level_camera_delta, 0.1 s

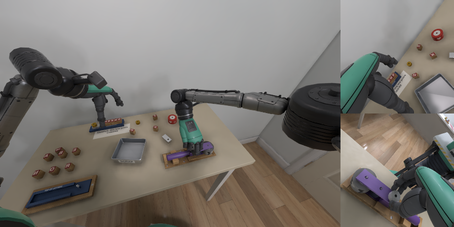R 85 423 272, -1 100 0, 35 0 -94, 19, tips 15 29 125, 24 64 125, 6 64 125, -10 43 56, -22 42 51. L -221 266 318, 0 100 0, -16 0 -99, 96, tips 15 12 123, 23 -106 124, 6 -106 125, -10 -40 67, -22 -39 60. Base. Camera 488, -1 65 76, 100 2 0

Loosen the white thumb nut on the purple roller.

R500500500501482499502t499499500i500501500m500502500r500500500l500500500 L500499500500500500500t500500500i499500500m500500500r500500500l500500500 B500500500
